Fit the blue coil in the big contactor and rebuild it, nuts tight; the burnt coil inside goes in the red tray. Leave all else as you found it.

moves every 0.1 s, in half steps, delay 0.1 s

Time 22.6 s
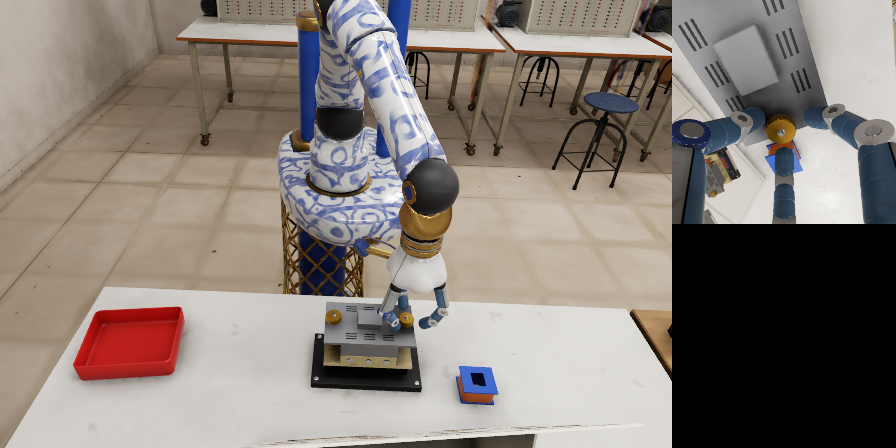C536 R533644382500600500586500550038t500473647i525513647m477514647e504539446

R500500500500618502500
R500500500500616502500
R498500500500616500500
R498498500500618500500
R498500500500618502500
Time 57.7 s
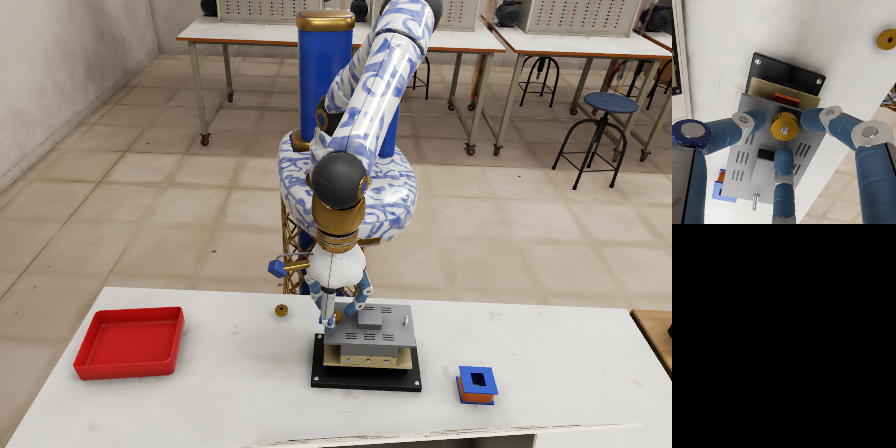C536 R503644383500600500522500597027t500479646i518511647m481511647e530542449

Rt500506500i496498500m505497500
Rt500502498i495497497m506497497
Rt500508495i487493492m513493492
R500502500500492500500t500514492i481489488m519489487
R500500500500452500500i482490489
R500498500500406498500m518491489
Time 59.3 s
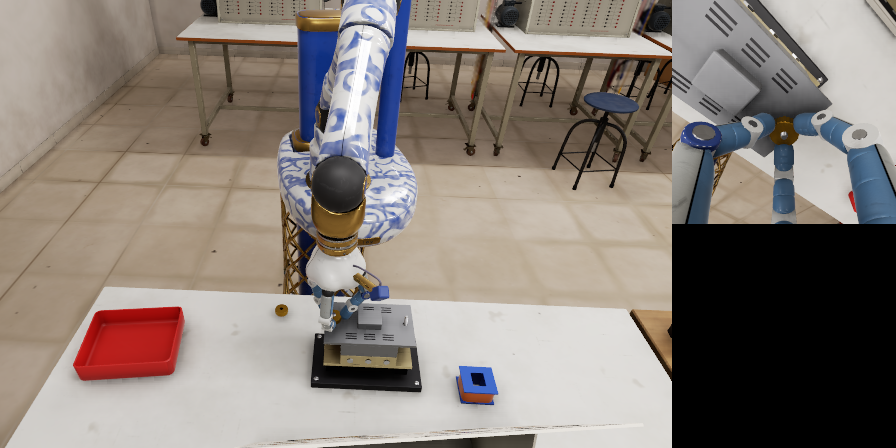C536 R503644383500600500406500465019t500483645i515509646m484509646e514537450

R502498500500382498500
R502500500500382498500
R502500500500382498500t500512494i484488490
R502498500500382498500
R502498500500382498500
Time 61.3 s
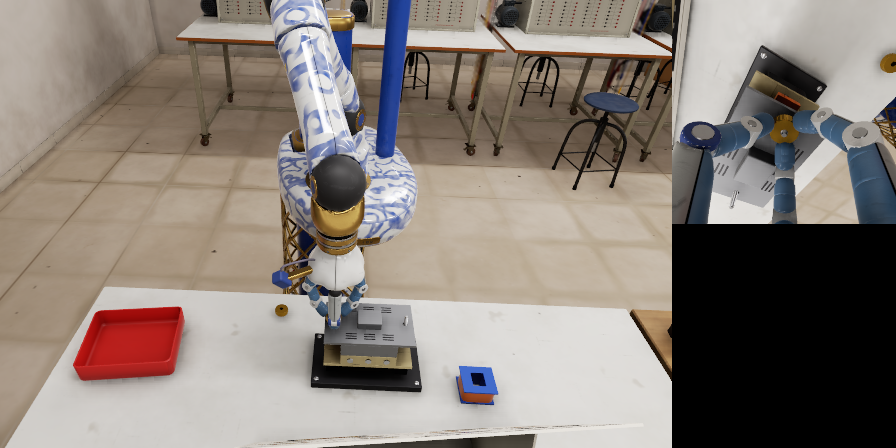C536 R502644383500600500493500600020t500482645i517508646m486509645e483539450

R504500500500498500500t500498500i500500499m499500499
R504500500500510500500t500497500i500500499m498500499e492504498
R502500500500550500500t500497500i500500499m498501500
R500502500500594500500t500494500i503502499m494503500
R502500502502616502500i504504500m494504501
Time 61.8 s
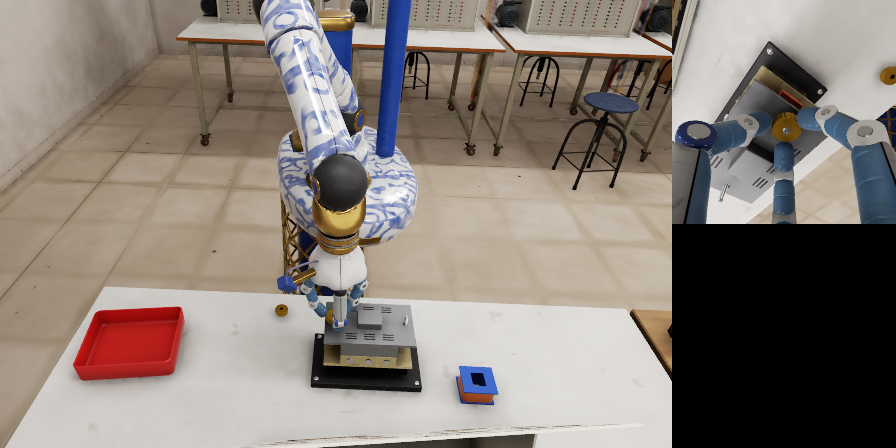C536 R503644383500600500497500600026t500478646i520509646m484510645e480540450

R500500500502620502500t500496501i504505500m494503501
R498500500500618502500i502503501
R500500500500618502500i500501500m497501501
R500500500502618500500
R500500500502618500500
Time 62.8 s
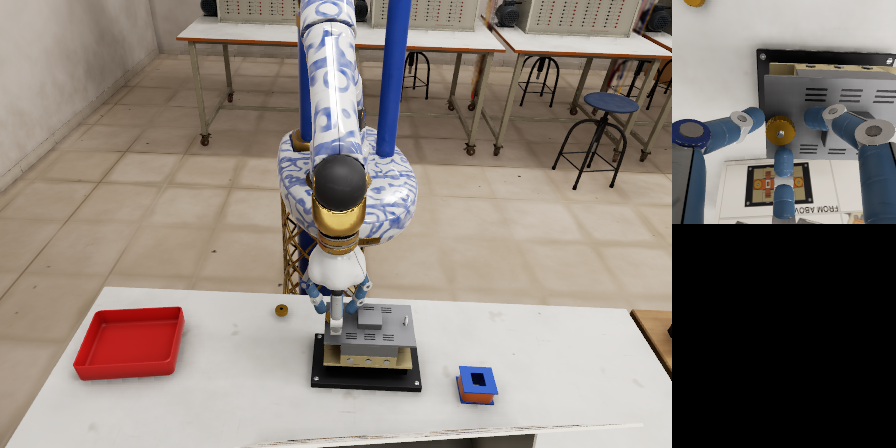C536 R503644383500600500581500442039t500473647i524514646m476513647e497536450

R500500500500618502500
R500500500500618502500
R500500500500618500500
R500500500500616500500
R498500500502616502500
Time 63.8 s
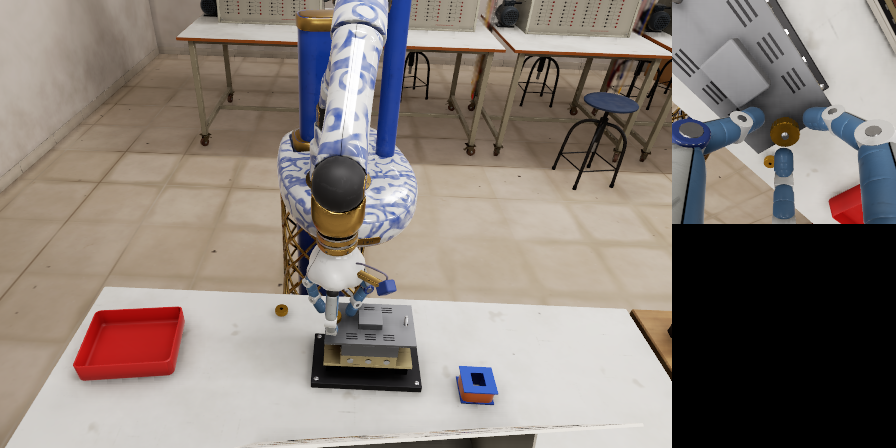C536 R503644383501600500404501472038t500473647i523513646m476513647e511536450

R500498500500616502500
R500500500500618502500
R500500500500618502500t500503500i498499500m502499500
R498500500500618502500t500505500i497498500m504498500
R498500500500618502500t500505500i497498500m504498500
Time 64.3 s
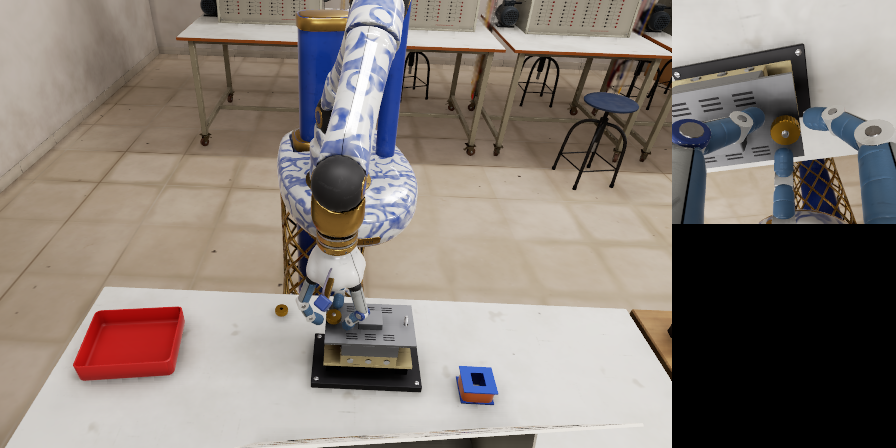C536 R503644383501600500432500574037t500473647i523513646m477513647e518538450

R500500500500616502500t500505500i496498500m504498500
R500500500500610502500t500505500m504498500e542514497
R500498500500568502500t500505500i496498500m504497500
R500500500500524500500t500501500m504497500
Rt500499499i496498500m504497500
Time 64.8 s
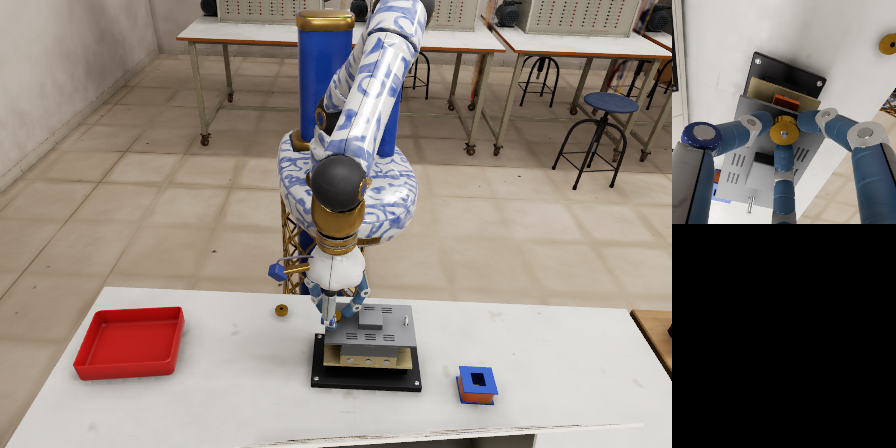C536 R503644383500600500521500598024t500481647i518511646m483510647e527540449

Rt500504498i497498499m503498498
R500500500500490500500t500510496i492495496m509495495
R500500500500450500500t500514495i488493493m514493492
R500500500500406500500t500512495
R500498502500386498500t500512495i488492494m514492493
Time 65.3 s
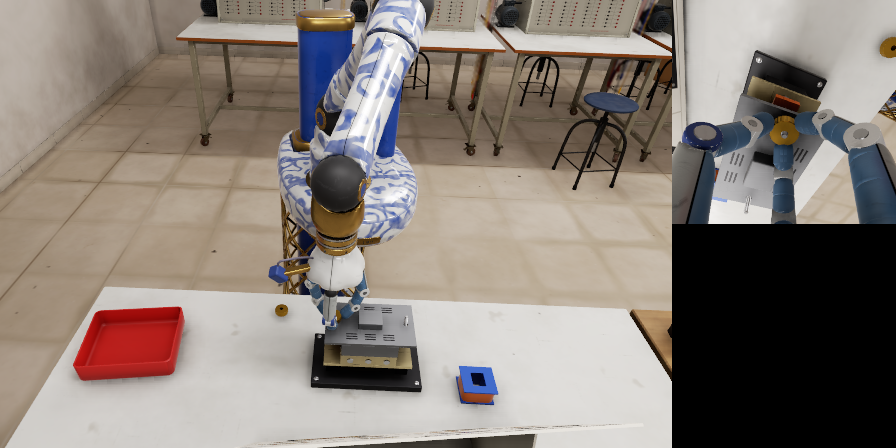C536 R503644383500600500498500600020t500482646i516510646m484509646e524539449

R500498502500382498500t500513494i486491492m515491491
R500500500500380498500t500514493i485490491m517490490
R500500500500380498500t500515493i484490491
R500498500500382498500
R500498500500382498500
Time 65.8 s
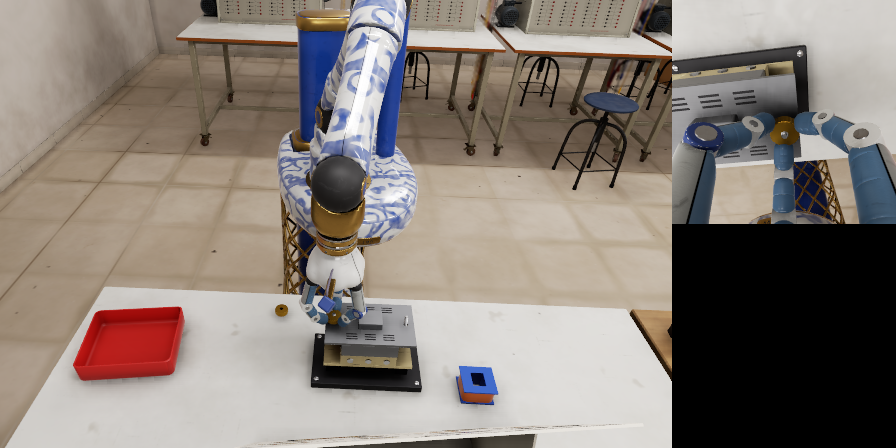C536 R503644383500600500414500552020t500483646i516509646m485509646e517537449

R500498500500382498500
R500498500498382498500
R502498500498382498500
R502500500500382498500
R502500500500382498500
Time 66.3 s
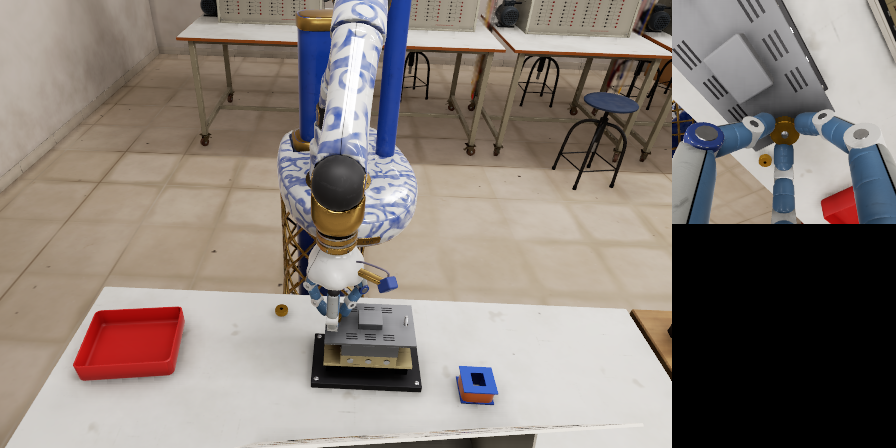C536 R503644383500600500422500437020t500483646i516510646m484509646e509536450

R502498500500380498500
R502498500500382498500
R502500498500382498500
R502500498500382498500
R502498500500382498500i486489491m519491490
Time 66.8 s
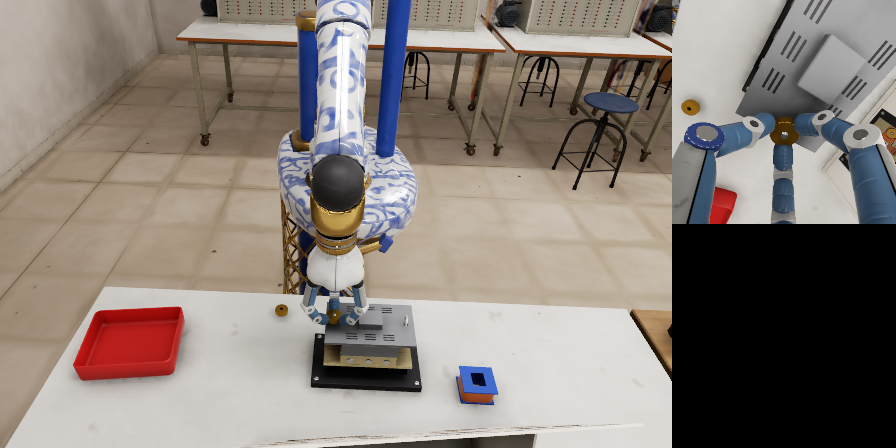C536 R503644383500600500512500401020t500483646i515510646m484508646e503536450

R504498500500384498500
R504500500500382498500
R504500500500382498500
R504498500500382498500
R504498500500382498500
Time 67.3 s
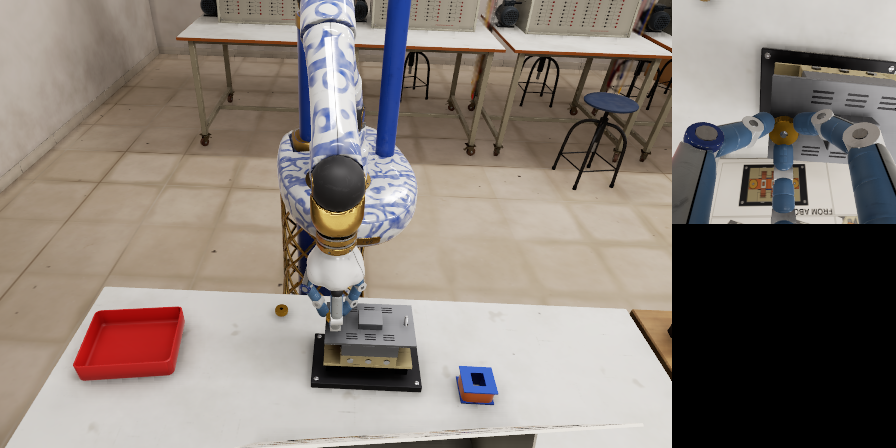C536 R502644383500600500594500467020t500482647i516509646m484508646e496536450

R504500502498382498500
R504498502498380498500i485491491m516491491
R504498502500380498500
R504500502500382498500
R504498502500384498500
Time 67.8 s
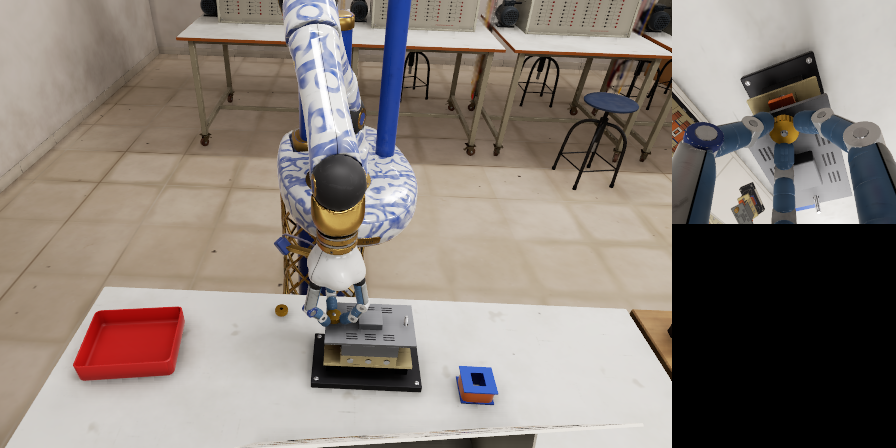C536 R502644383500600500571500571020t500482647i517508646m485509646e488538450

R504498502500382498500
R504500500500388498500t500511495i487494494m511493494
R502498500500432498500t500504498i495498498m504497498e472512498
Rt500499500i500499500m499500500
R502500500500498500500t500498500i501500500m499500500e486506500
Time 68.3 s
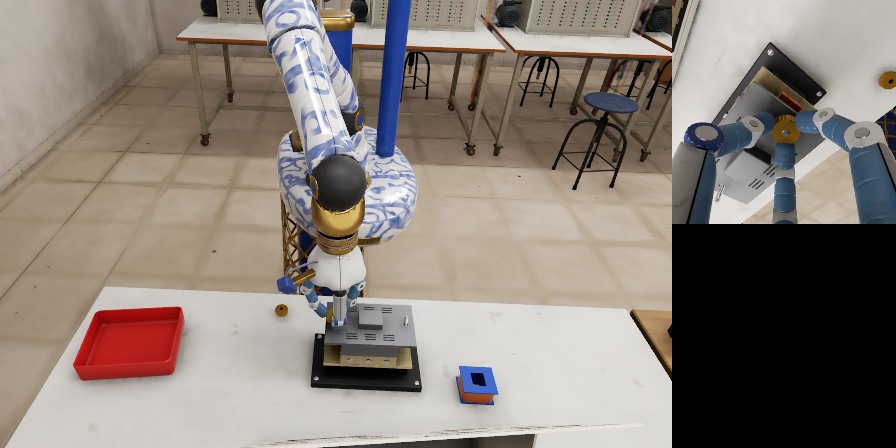C536 R502644383500600500483500599021t500482647i518509646m486510646e480540450

R504500500500510500500t500498500m499500499e488506498
R502500500500550500500t500497500i501500499m498501500
R500500502502594500500t500494500i503502499m494503500
R500500502502614502500t500493500i506505500m493503501
R498500500502618502500i505505500
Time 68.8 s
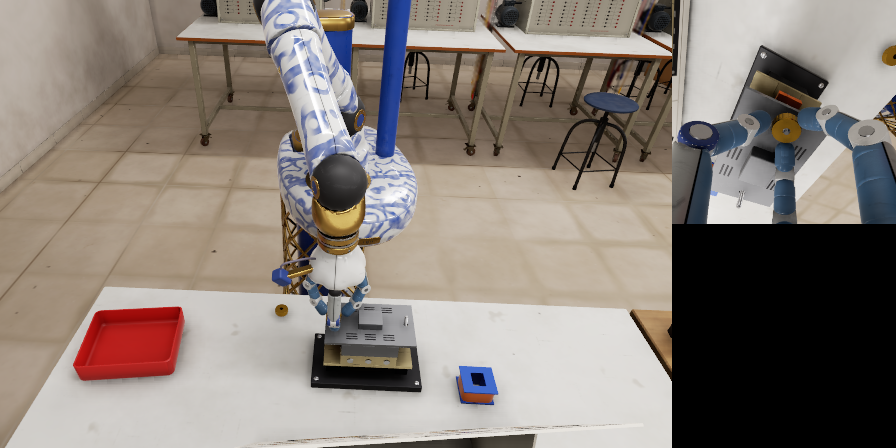C536 R503644383501600500518500598028t500478647i521510646m483511646e481540450

R500500500500620502500i502502500m496502500
R500500500500618502500i499500500m498501500
R500500500502618500500
R498498500502618500500
R498500500502618502500
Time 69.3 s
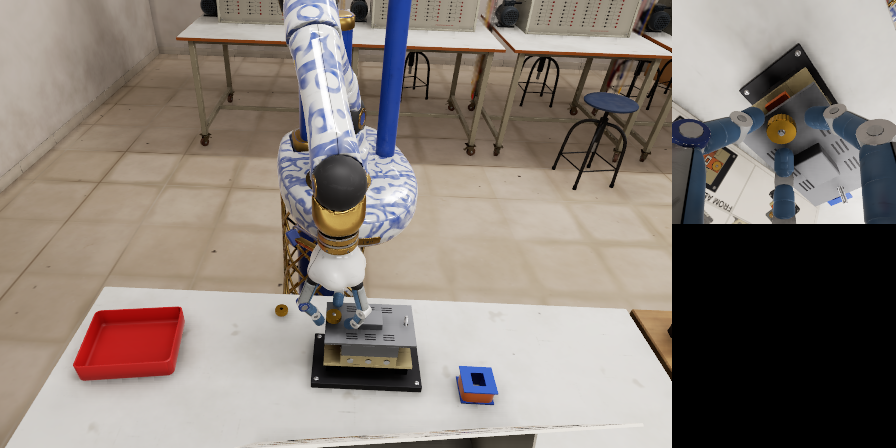C536 R503644383501600500596499527039t500473647i524514646m477514646e490537450

R500500500500618502500
R500500500500618502500
R500500500502616502500
R500500500502618502500
R500500500500618502500
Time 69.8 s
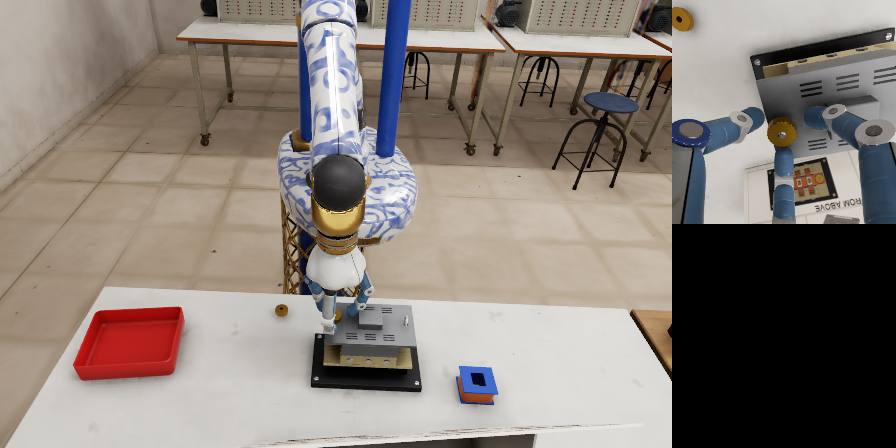C536 R503644383500600500567500425039t500473647i524514646m477514646e498536450

R500500502500618502500
R500498500500618500500
R500498500500618500500
R498500500500618502500
R500500500500618502500
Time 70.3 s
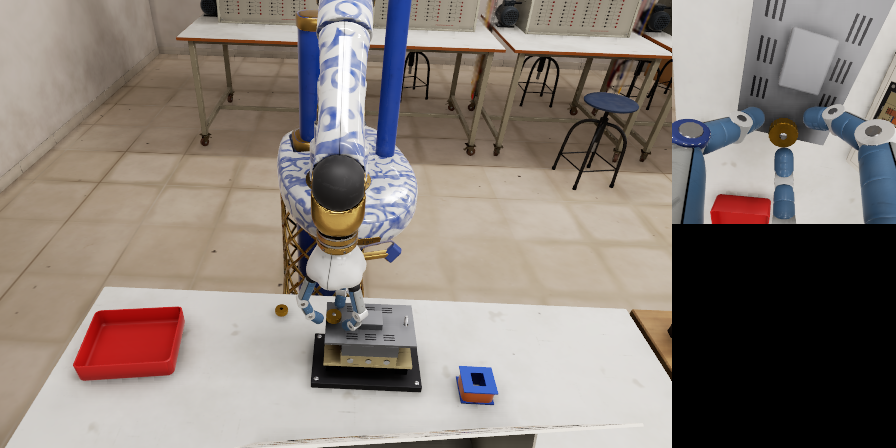C536 R503644383501600500462500408038t500473647i524513646m477514646e505536450

R500500500500618502500
R500500500500618502500e518502498
R500500500500618502500
R498500500500616500500
R500500500500618500500
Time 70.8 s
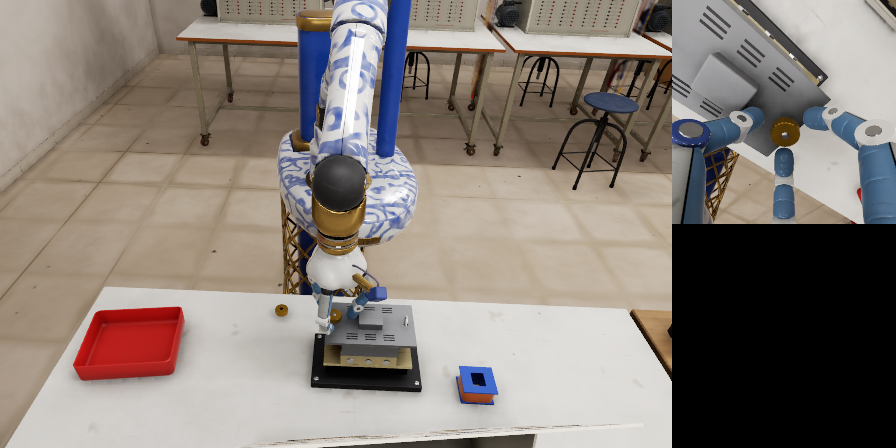C536 R503644383500600500400500494038t500473647i524513646m477514646e511536450

R500500500500618502500
R500498500500618502500t500503500i498499500m502499500
R500498502500618502500t500505500i496498500m504498500
R500500502500616502500t500505500
R500500500500618502500t500505500i496498500m504498500
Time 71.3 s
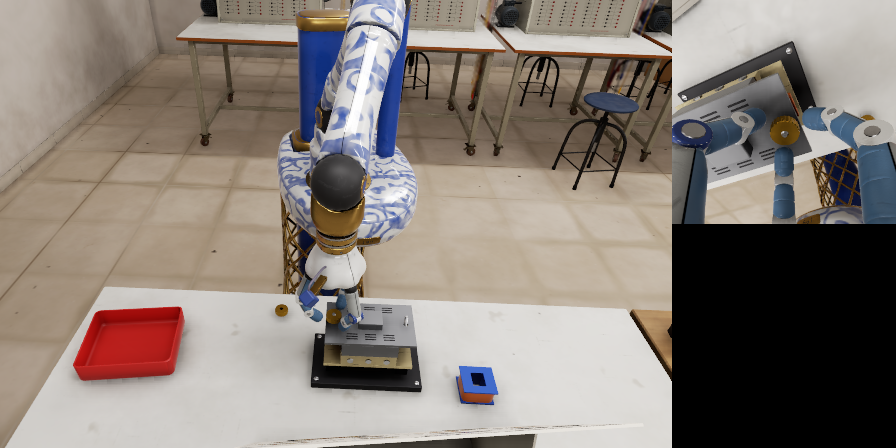C536 R503644383500600500461500592033t500476647i521512646m479512646e521538450

R498500500500610502500t500505500i496498500m504497500e540516495
R498500500500568500500t500505500i496498500m504497500
R502500498500522500500t500501500i496498500m504497500
R500500500i499499500m504497500
Rt500506497i494497497m506497497
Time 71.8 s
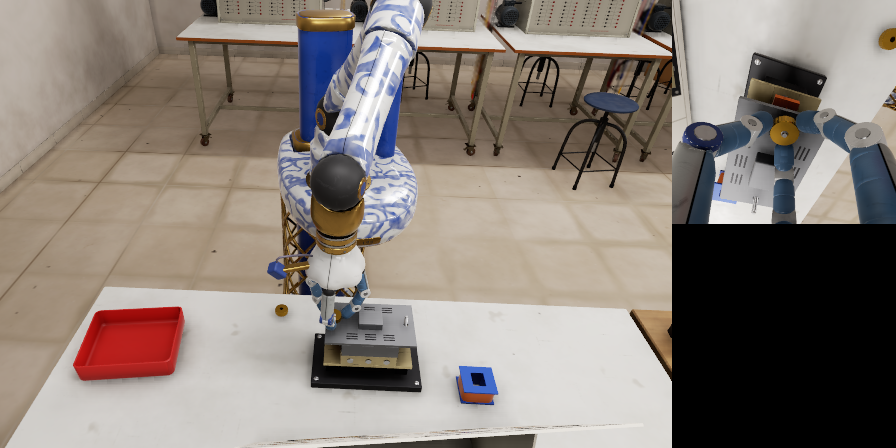C536 R503644383500600500523500597023t500481647i517510647m483510647e526540449

R500500500500492500500t500511495i489493494m511494493
R498500500500450500500t500512495i488493494m512493493
R500500500500406498500
R500498500500386498500i488492494m512493494
R500498502500382498500t500512495i487491493m514492493
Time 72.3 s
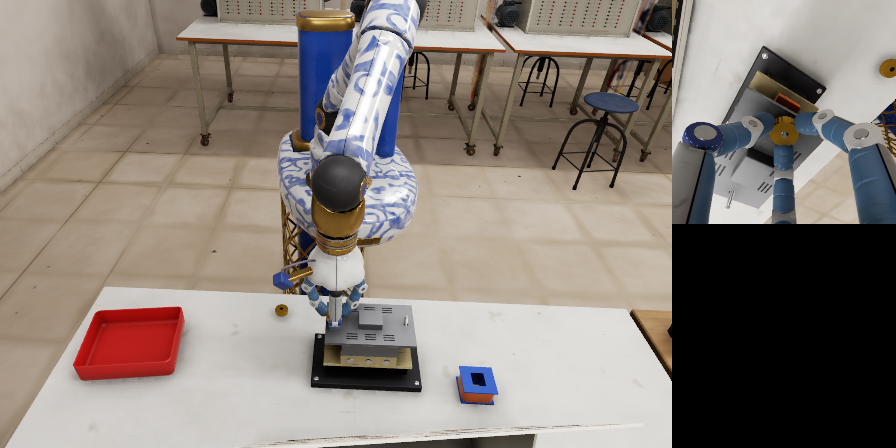C536 R503644383501600500476500597020t500482646i516510646m484509646e521538449

R500500502500382500500t500513494i485490491m516491491
R500498500500382498500t500514494i484490491
R500498500500382498500t500514493
R500500500500382498500m516490491
R500498500500382498500
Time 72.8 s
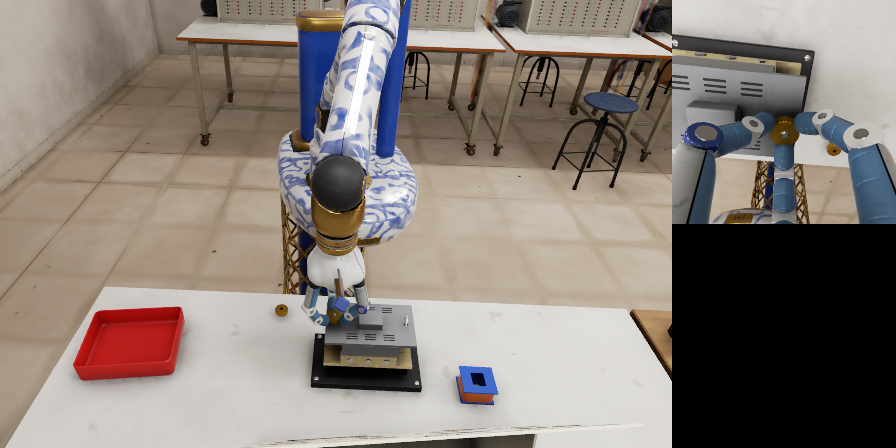C536 R503644383500600500405500532020t500483646i516509646m485509646e515537450

R500498500500380498500
R500500500500382498500
R500500500500382498500
R502498500500382498500
R502498500500382498500
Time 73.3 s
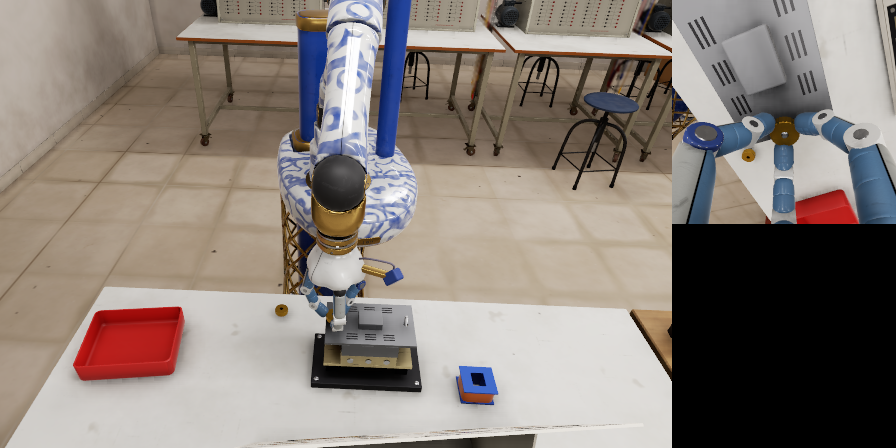C536 R503644383500600500438500421020t500483646i516510646m484509646e506536450

R502500498500382498500
R502500498500382498500
R502498500500382498500
R502498500500382498500i486490491m518492490
R502500500500382498500
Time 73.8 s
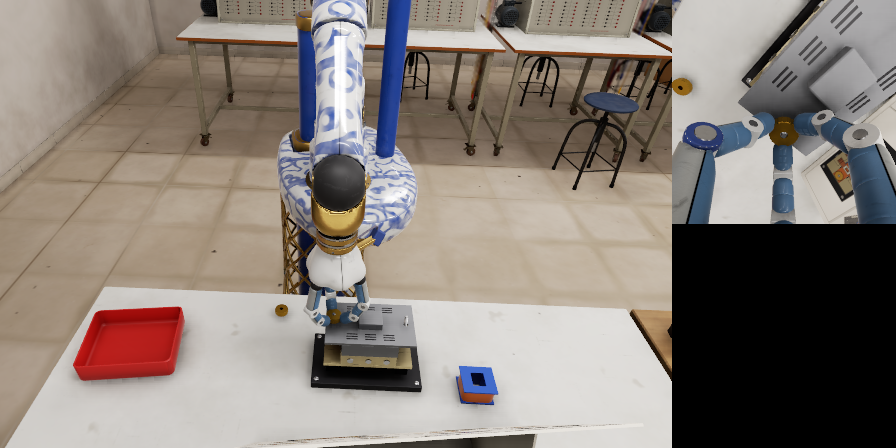C536 R502644383500600500533500406020t500482646i515509646m484508646e501536450

R504500500500382498500
R504498500500382498500
R504498500500382498500
R504498500500382498500
R504498500500382498500
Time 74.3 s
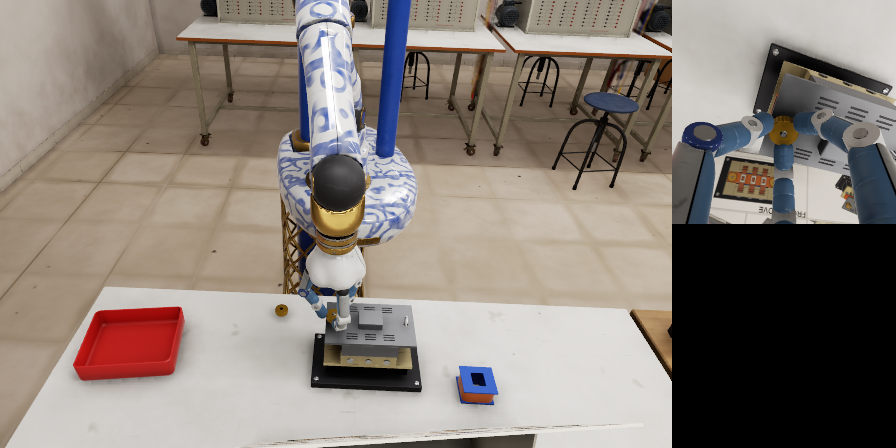C536 R502644383500600500599500489020t500482646i516508646m485508646e494537450

R504498500500382498500m516492491
R504498502498382498500
R504498502498382498500
R502498500500382498500i483492491m514491492
R502498500500382498500
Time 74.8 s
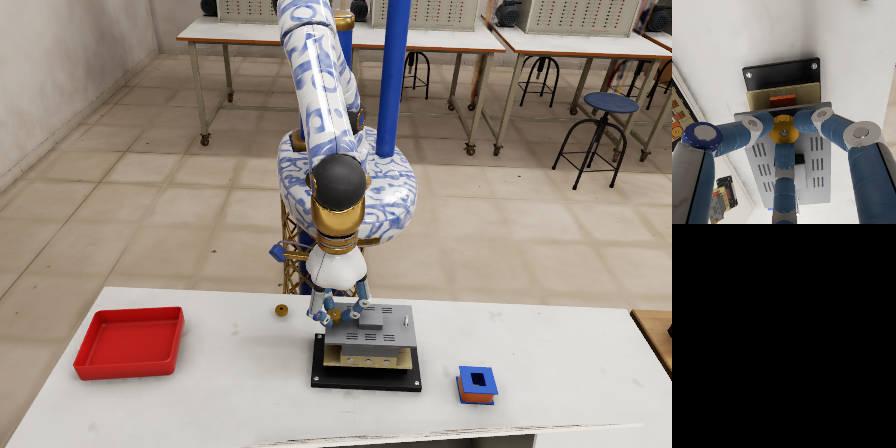C536 R502644383500600500554500584020t500482646i517508646m486509646e486538450

R504498500500390498500t500511495i487494493m510492494
R504498500500432498500t500503499i496497498m504497498e470512498
R504498500500476500500t500499500i501499500m500500499
Rt500498500i501499500m499500500e486506500
R502500500500510500500t500497500i501500500m499500500
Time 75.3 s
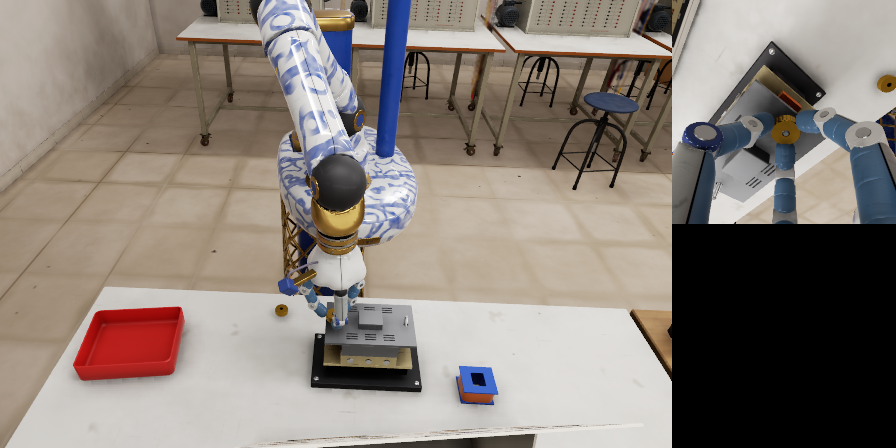C536 R502643383500600500482500598022t500482646i519510646m485510646e479541449

R500500500500552500500t500497500i500500499m498501500
R500500500500594500500t500494500i504502499m494503500
R500500502500614500500t500494500i505504499m493504500
R500500502502618502500i505504500
R500500500502618502500i501502501m496502501
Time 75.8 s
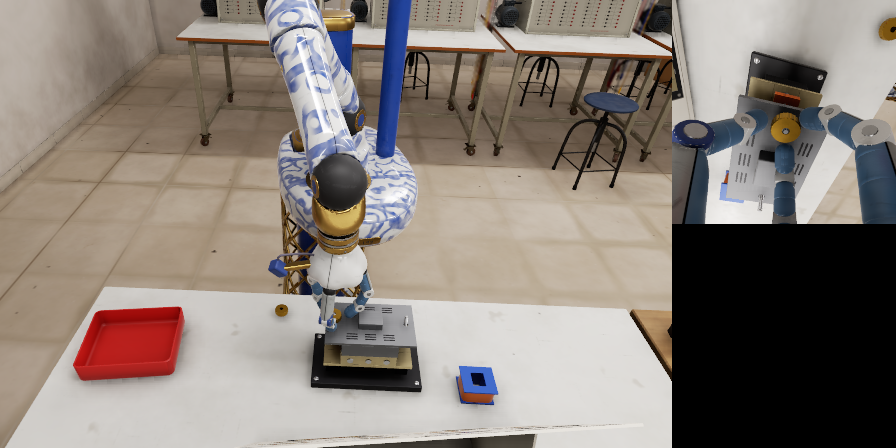C536 R503643383500600500540500592033t500475646i523512646m480512646e483539450

R500500498500618502500t500499500
R500500500500618500500
R500500502502618500500
R498500500502618502500
R498500500502618502500
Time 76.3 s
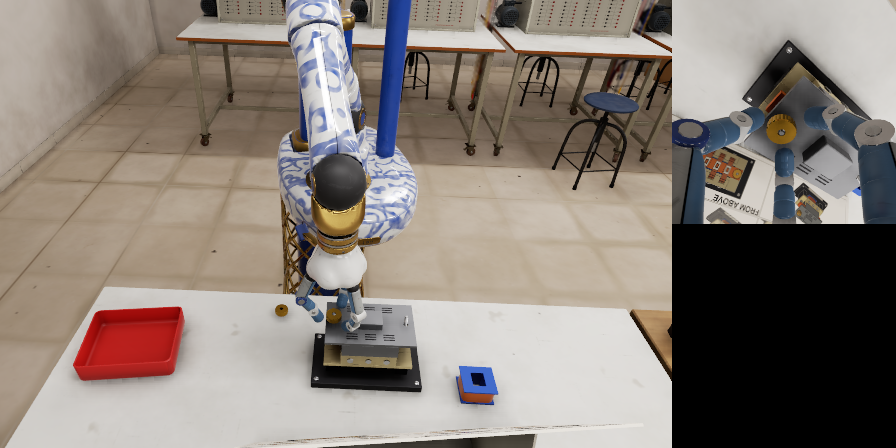C536 R503644383501600500600499493039t500473646i524514647m477514647e493537450

R500498500500618502500
R500498500500618502500
R500500500502618502500e518498498
R498500500502618500500
R498500500500616500500
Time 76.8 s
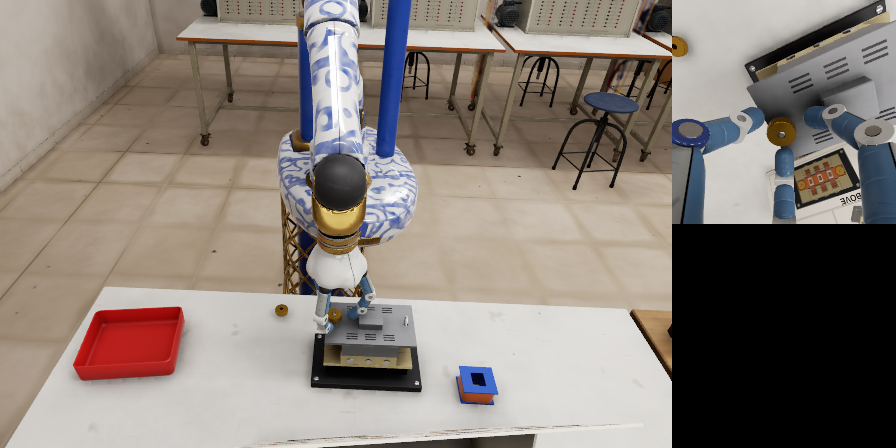C536 R503643383500600500547500412039t500473646i524514647m477514647e498536450

R500500500500616502500
R500500500500618502500
R500500500500618502500
R500500500500618502500
R500500500500618502500
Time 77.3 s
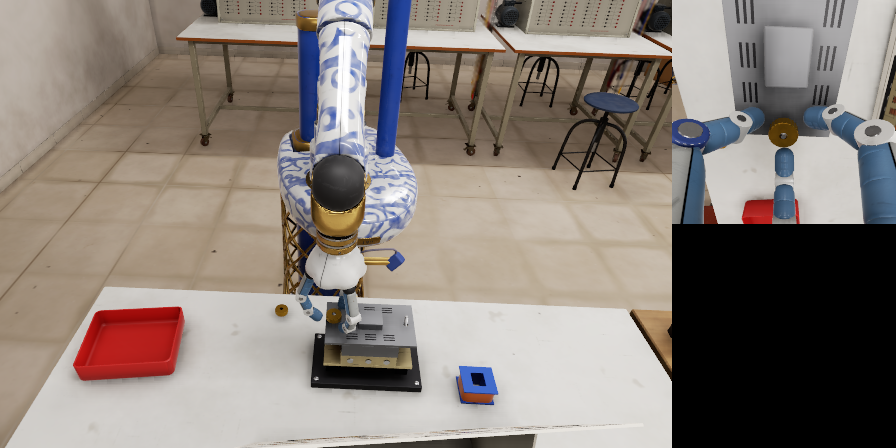C536 R503643383500600500442500418039t500473646i524514647m477514647e505536450

R500500500500616502500
R500498502500618500500
R500498502500618500500
R498500500500618502500
R498500500502618502500
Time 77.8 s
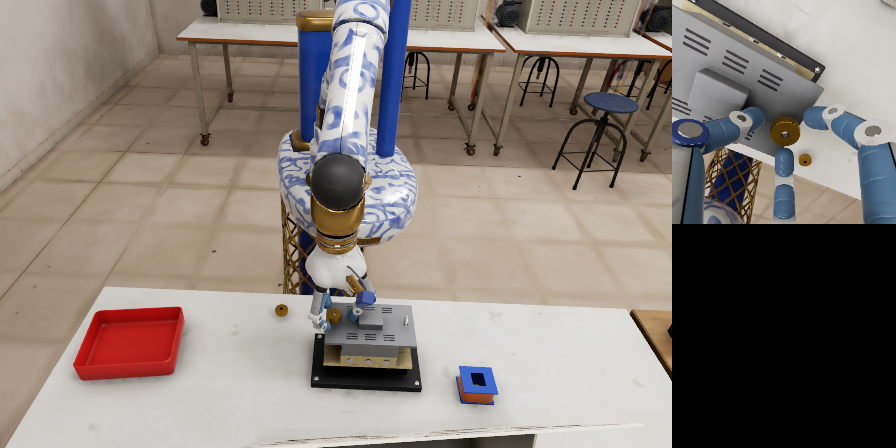C536 R503643383501600500401501516039t500473646i524514647m477514647e512536450

R500500500500618502500t500502500i497499500m502498500
R500500500500618502500t500505500i495498500m504497500
R500500500500618502500i495497500m504497500
R500500500500618502500t500505500i495497500m505497500e524508498
R500500500500610502500t500505500i495497500m505497500e534512496
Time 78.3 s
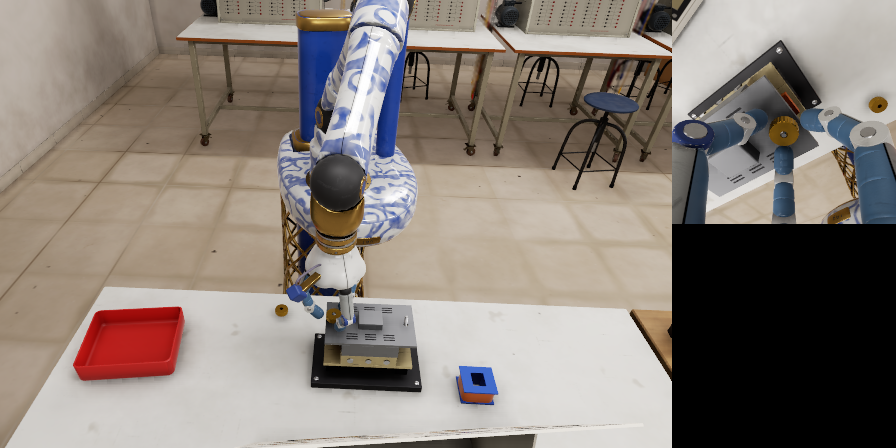C536 R503644383500600500471500596031t500477646i520512647m479512647e520538449

R500500500500568500500t500505500i495497500m505497500
R502498498500524500500t500502500i495497500m501500500
Rt500503499i494497498m504497498
Rt500508496i487494493m511493494
R500500500500490500500t500513494i482490489m518489490e508504500
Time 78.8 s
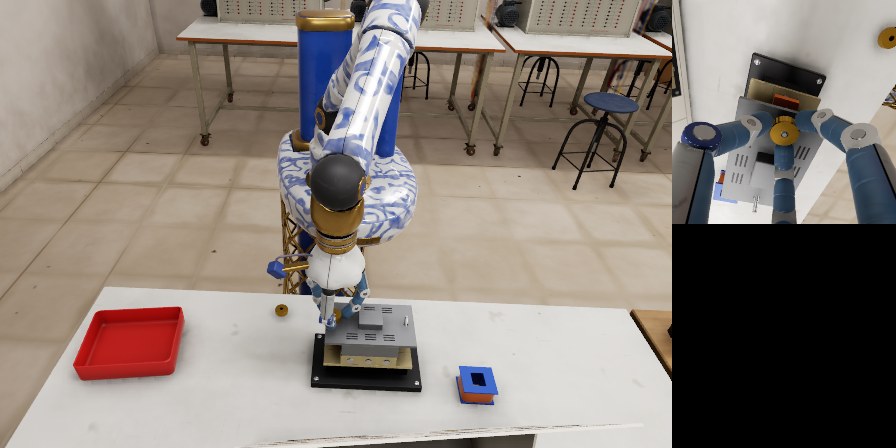C536 R503643383501600500524500597023t500481647i517509648m483510647e525539449

R500500500500450500500t500513493i481490488m518490489e508504500
R500500500500406500500t500510495i485491491m516492492
R500498500500386498500t500509496i487492492m514494493
R500498500500382498500t500510495i485491491m515493492
R500498500500380498500t500512495i483490490m517492491
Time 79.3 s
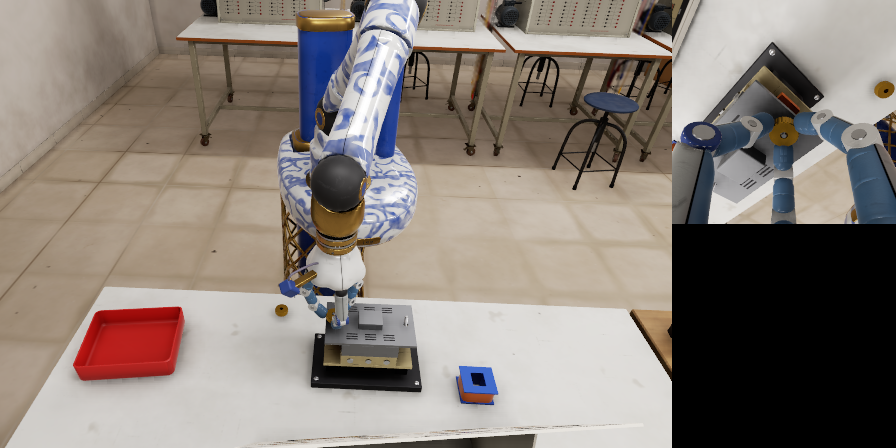C536 R503644383500600500456500590020t500482646i516509646m484509646e521538449

R500498500500380498500t500512494m517491490
R500498500498382498500
R502498500498382498500i482490490
R502498500500382498500
R500498500500382498500
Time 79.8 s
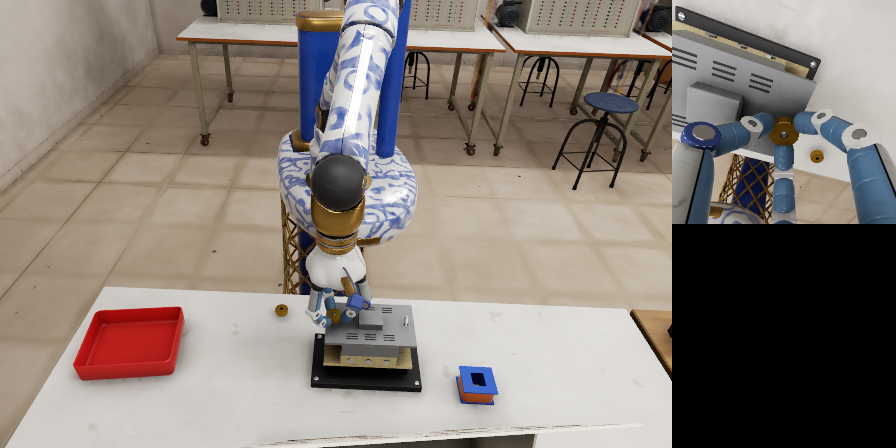C536 R503644383500600500400500499020t500482646i516509646m484509646e513537450

R500498500500382498500
R502498500500382498500
R502498500500382498500
R502498500500382498500
R502498500500382498500
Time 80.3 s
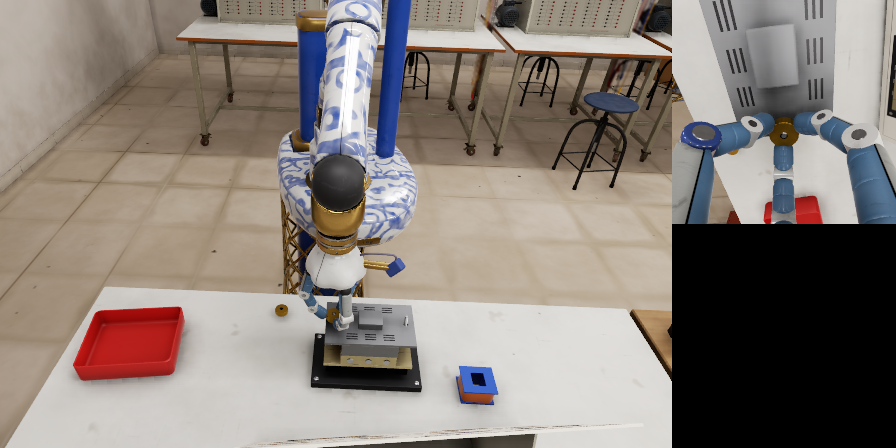C536 R503643383500600500448500415020t500482646i515509646m484509646e507536450

R502498500500382498500
R502498500500382498500
R502498500500382498500m519492490
R502498500500382498500
R502498500500382498500
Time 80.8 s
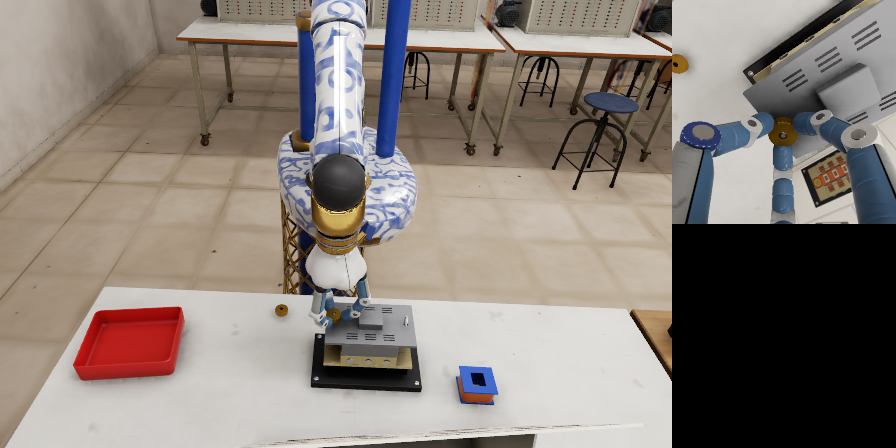C536 R503643383500600500553500415020t500482646i515509646m484508646e501536450

R502498500500382498500
R502498500500382498500
R502498500500384498500t500513494m517493491
R502498500498382498500
R502500500498382498500
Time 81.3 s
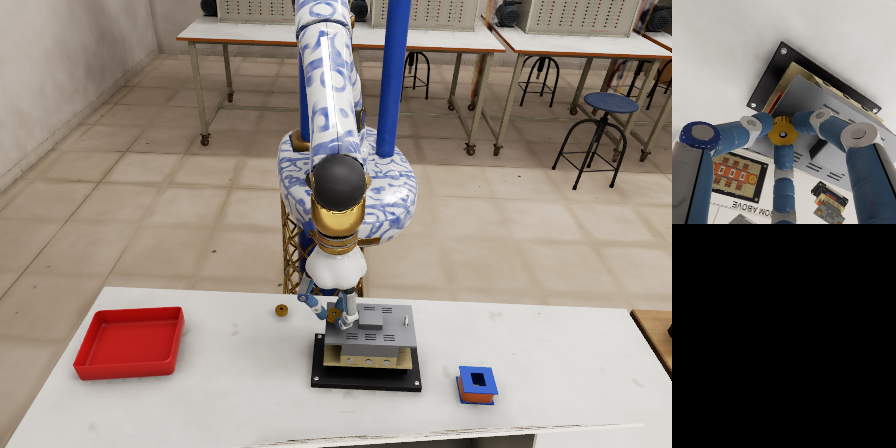C536 R503643383500600500599500511020t500481646i516507646m485509646e494537450

R502500500500382498500
R502500500500382498500
R502500500498382498500i481493489m515491492
R502500500498382498500e462512497
R504498500500390498500e456516495
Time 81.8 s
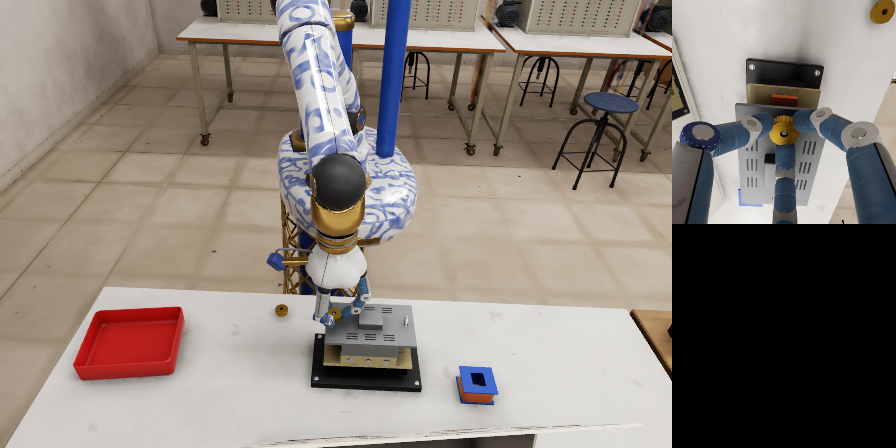C536 R502643383500600500534500594020t500482646i517507646m486510646e486538450

R502492500500432498500e464512499
R502486500500478500500e480504504
R502478500500496500500i479492489m514489491e486500508
R502472500e492496510
R502472500
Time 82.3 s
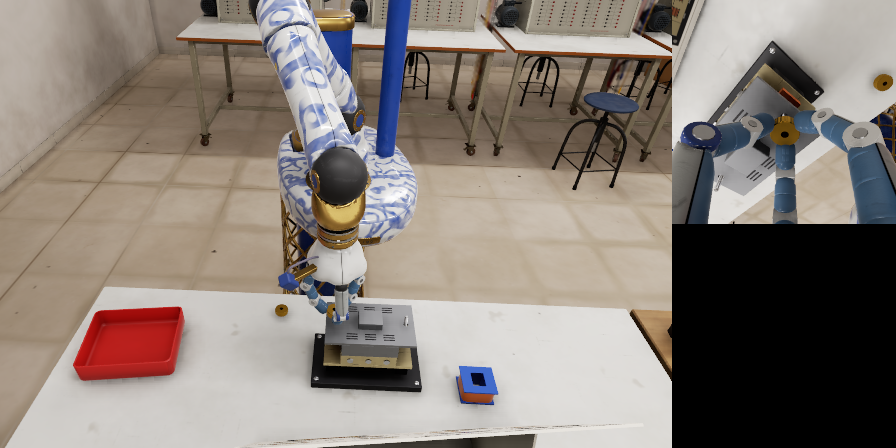C536 R502640383500600500481500598020t500482645i517509646m486510646e478541451

R502478500500502500500t500508497i486495493m511493494
R500488500
Ri487494493m512494494
hold
hold
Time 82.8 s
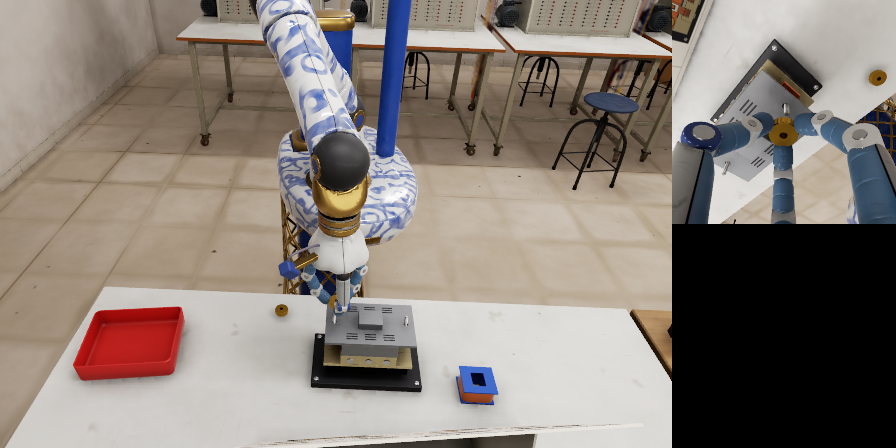C536 R503636383500600500482500598020t500482646i515509646m484509646e478539452

R486494510500512500500
R470492522500528500500
R447496539500544500500
R429508551502558500500t500509496i487493493m513494493
R419532559502572500500
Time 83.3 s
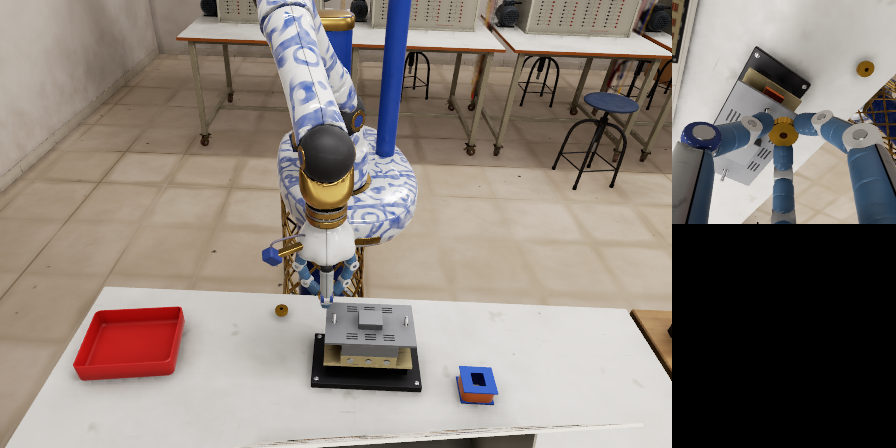C536 R494635389500600500507500600020t500482646i515509646m484509646e478534461

R415554561502580500500t500511495i485492492m515493492
R413566565502584502500t500512495i483492491m516492492
R411568567502586502500t500513494i482491490m517491491
R413566565500584502500
R419568559500582502500
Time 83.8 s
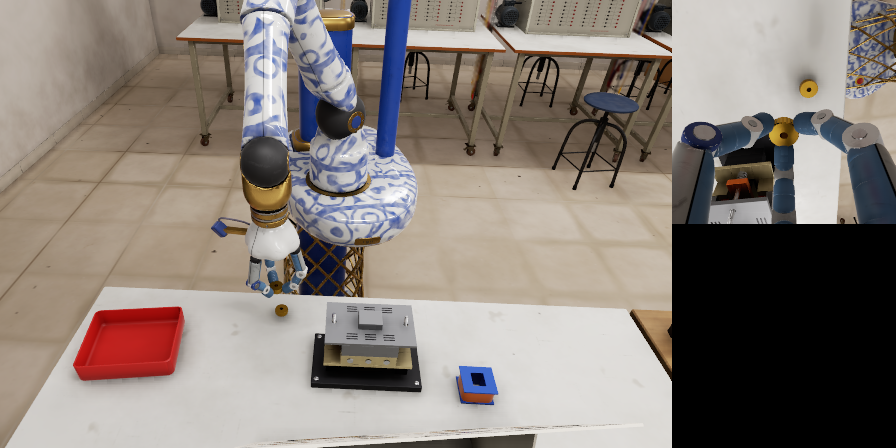C536 R473649405501600500569499572020t500482646i515509646m484509646e475533465

R443576543502576502500
R468578526502566502500
R488566510502544502500
R498548502500522502500t500509496i486493493m513493494
R502524500500508502500t500503499i495498498m504498498
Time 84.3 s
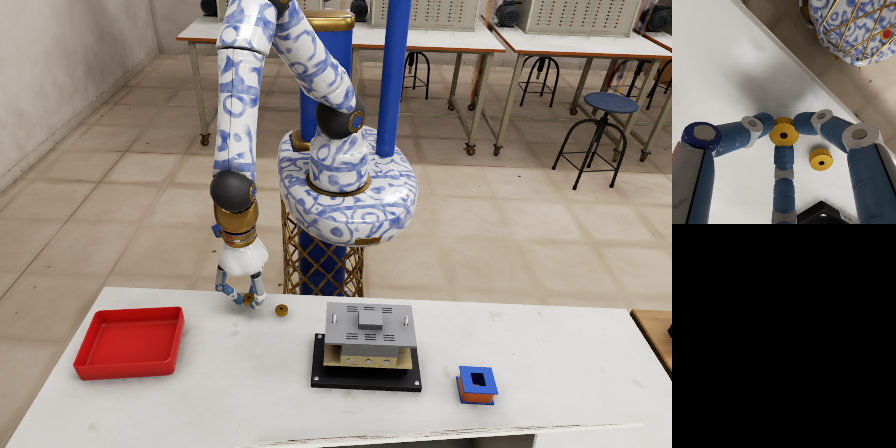C536 R460669415501600500599499517020t500482646i515509646m484509646e469539459

R502506500t500499500i501500500m499500500
Rt500499500i501500500m499501500
Rt500498500i501501500m499501500
Rt500498500i501501500m498501500
R500500500t500494500i505503500m495503500
